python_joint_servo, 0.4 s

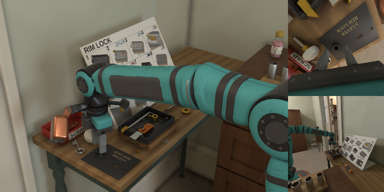R joints -23 8 99 0 73 -74, 673 264 39, 0 0 -100, -99 -12 0, 41. Base. Camera -200 497 725, 79 -35 -50, -40 -92 1
arm.servo_j([-0.409, 0.135, 1.733, -0.004, 1.267, -1.284])
arm.gripper.move(0.041)
base.move(0.000, 0.000, 0.000)

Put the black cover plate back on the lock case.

arm.servo_j([-0.408, 0.139, 1.740, -0.003, 1.257, -1.286])
